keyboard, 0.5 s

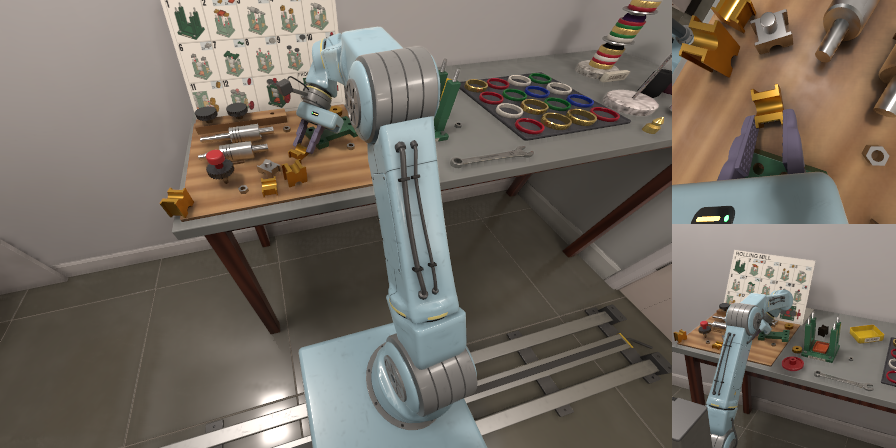R -86 351 530, -41 71 -57, -82 -1 57, 29. Base. Camera 376, 0 78 63, 100 0 0

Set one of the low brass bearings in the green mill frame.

> d3 r16 w1 x28
